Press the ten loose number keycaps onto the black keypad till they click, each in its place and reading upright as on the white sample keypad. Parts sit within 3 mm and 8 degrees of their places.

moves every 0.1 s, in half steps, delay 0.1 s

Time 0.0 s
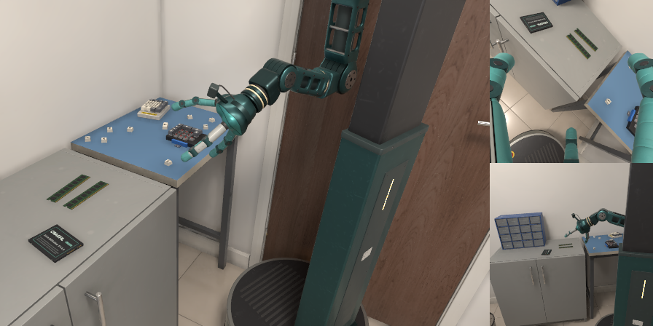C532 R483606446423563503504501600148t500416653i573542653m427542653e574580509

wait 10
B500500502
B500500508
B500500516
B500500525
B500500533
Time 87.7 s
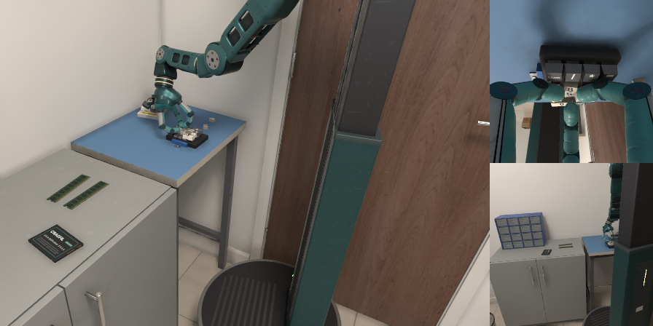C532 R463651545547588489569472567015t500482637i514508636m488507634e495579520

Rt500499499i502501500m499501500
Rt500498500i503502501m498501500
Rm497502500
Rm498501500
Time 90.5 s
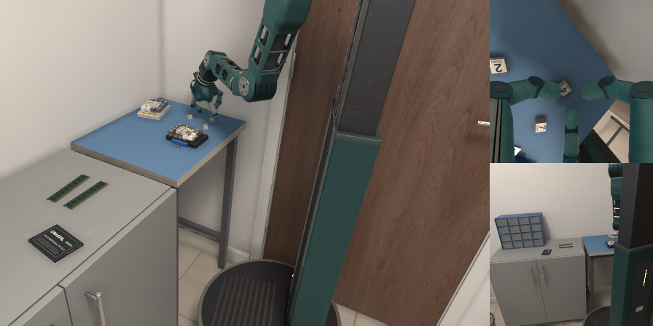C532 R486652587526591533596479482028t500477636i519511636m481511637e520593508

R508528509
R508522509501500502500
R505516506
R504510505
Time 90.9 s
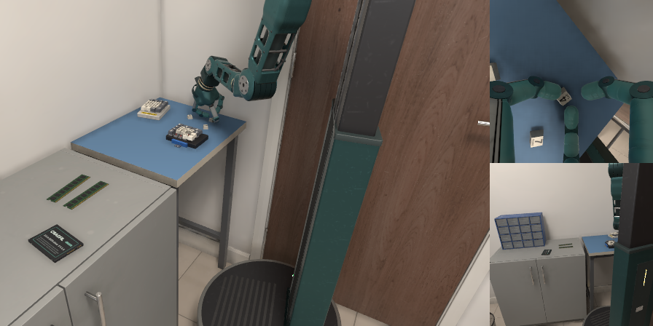C532 R487657589526591533596479482028t500477636i519511636m481511637e520592510

R501504502
hold
hold
R500500500t500503500i498499500m503499500
Rt500505500i496498500m504497500
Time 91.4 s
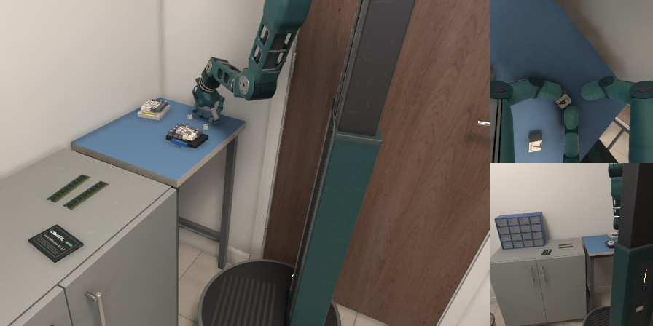C532 R487658590526591533596479482028t500478636i519511636m481511637e520592510

Rt500505500
R500500500t500504500i496498500m504498500
Rt500501500i498499500m501500500
Rt500501499i498499499m503498498
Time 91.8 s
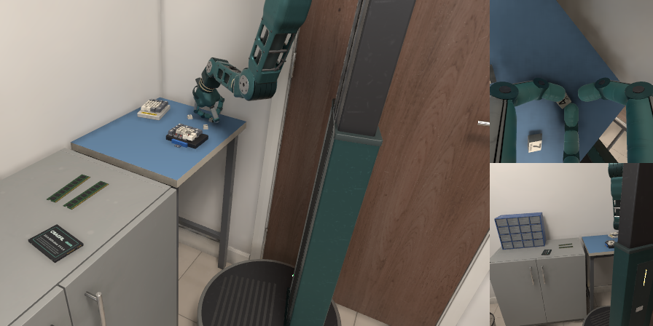C532 R487658590526591533596479482018t500482637i515509636m485509637e520592510

Rt500501498i498499498m504498497
Rt500503498i497498498m505497497
hold
hold
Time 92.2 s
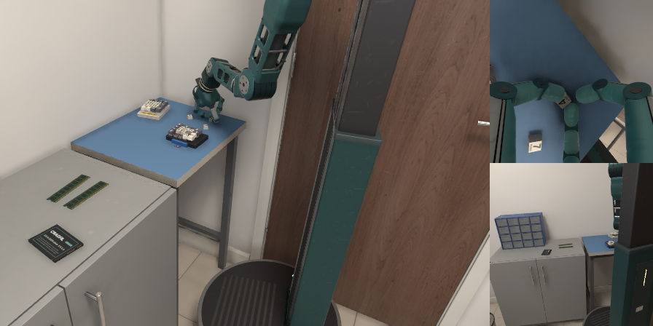C532 R487658590526591533596479482016t500482636i513507635m486508637e520592510

R500480503503494495500
R498460510507484489500
R493454516513468481500
R490458522516454473500
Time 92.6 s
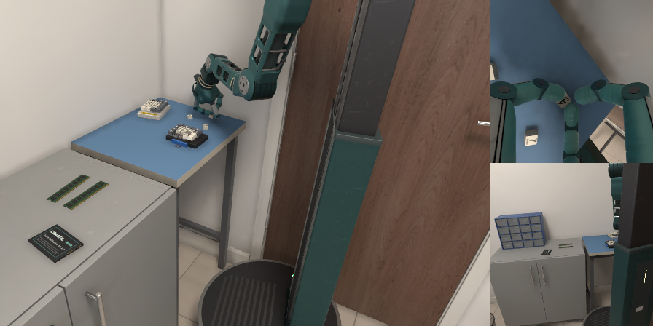C532 R487653591528588538596475489016t500482637i512507634m486508637e520592509

R484462521520446468500
R478462524520442468500
R473466520520442468500
R467466520520442468500
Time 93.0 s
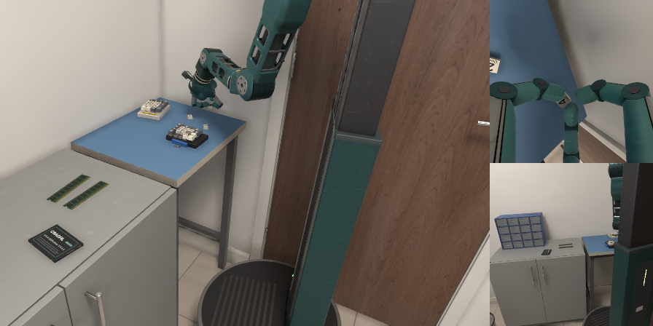C532 R484645596527575560586454520016t500482637i512507634m486508637e519592509

R462470517518440469500
R458472512518440469500
R456474506518440469500
R452476502517440470500
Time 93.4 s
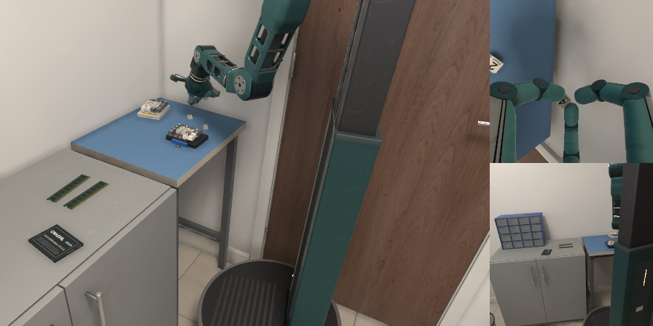C532 R475638600512561578559432543016t500482637i512507634m486508637e517592509

R448480497515440469500
R445482494515438469500
R444486487514438470500
R446488483512438468500
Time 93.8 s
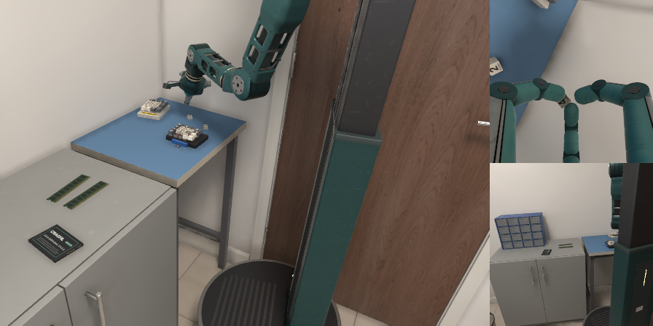C532 R464634599489552585520418553016t500482637i512507634m486508637e515591508

R447490477512438468500
R447494472511438470500
R449498465511440470500
R452502462510438468500
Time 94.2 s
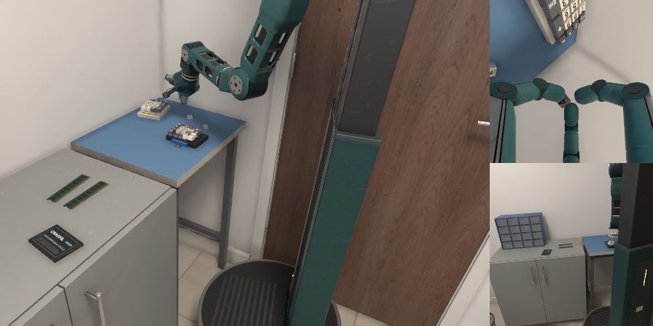C532 R450632593460550577474414543016t500482637i512507634m486508637e513591508

R457504458508438469500
R458508454508438469500
R463510450507438468500
R469514448507438468500
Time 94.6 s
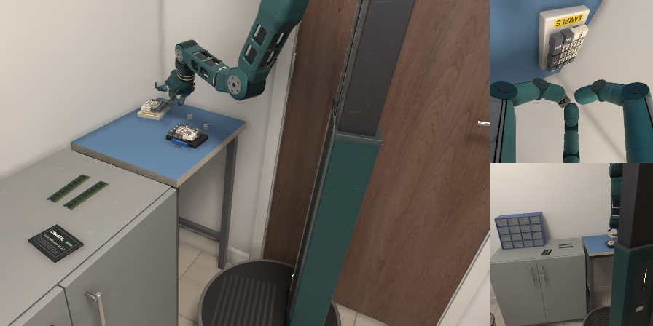C532 R442633584444556561444420523016t500482637i512507634m486508637e512591507

R476516447504438468500
R482518442504438468500
R488518442504438468500
R495520441503438466500
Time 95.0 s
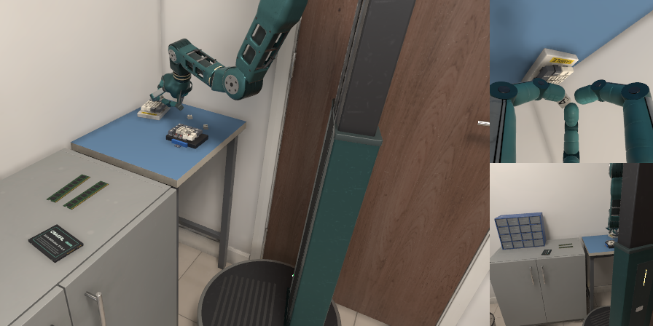C532 R437637572437569536424435490016t500482637i512507634m486508637e510591507

R502518443503438466500
R506518442500438466500
R512518446500440466500
R518518448499440464500
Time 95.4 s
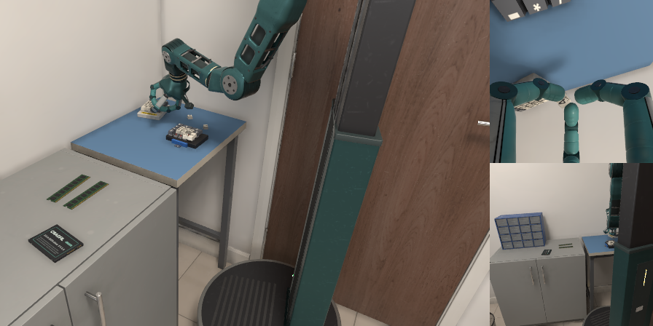C532 R438642558448585507424457451016t500482637i512507634m486508637e507590505

R525516450499440464500
R531514453496440464500
R536512456496440464500
R539508462495440463500
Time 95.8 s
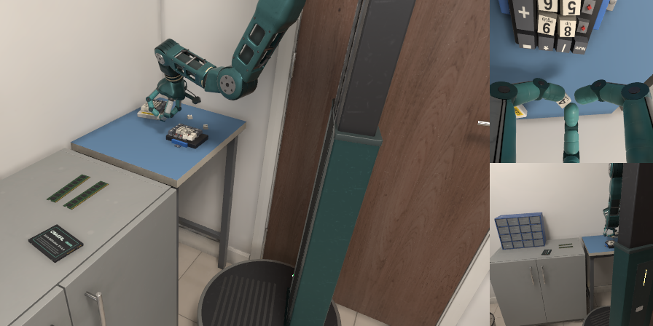C532 R444645549469594489439471426016t500482637i512507634m486508637e506590504

R544506465496442461500
R545504470493442461500
R548502473493442461500m504496497
R547498478493444461500m504496497
